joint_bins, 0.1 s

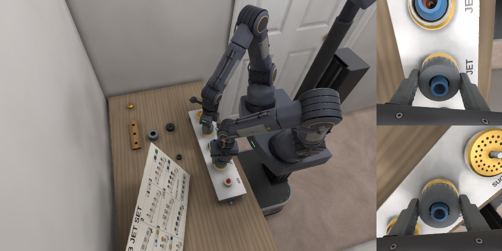R joints -44 35 -21 114 -10 42 74, 383 -59 919, 1 0 -100, -66 -75 0, 56. L joints -13 27 3 118 -30 45 -61, 380 132 918, -1 0 -100, -98 19 0, 55. Torso joints 515. Base. Camera 648 570 1812, -16 -59 -79, -97 25 0

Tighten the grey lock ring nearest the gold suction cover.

120 130 118 128 138 127 161 107 136 129 137 128 123 130 90 105 128 128 128 128
